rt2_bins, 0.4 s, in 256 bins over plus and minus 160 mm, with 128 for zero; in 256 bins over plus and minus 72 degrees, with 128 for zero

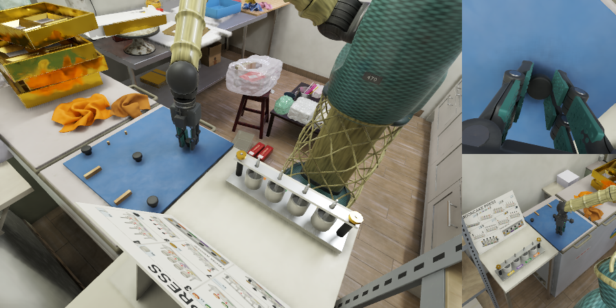R 734 -371 38, -1 0 -100, -40 92 0, 26. Camera 1092 81 567, -56 -42 -72, -65 76 7

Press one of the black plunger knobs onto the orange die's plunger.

0 125 161 168 128 128 143 217
